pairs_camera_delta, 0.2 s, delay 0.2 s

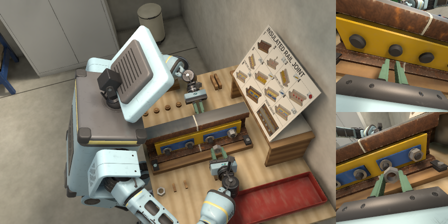R 227 179 1358, -12 -60 79, 99 -13 5, 35. L 167 13 1505, 26 94 -21, -97 25 -6, 16. Base. Camera 1316, -12 -60 -79

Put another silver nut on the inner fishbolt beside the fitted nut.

R: position x=-18 y=-9 z=+18 rotation rx=+14.7 ry=-2.4 rz=-5.9 grip=-14 | base forward=+0 left=+0 turn_left=+0.0
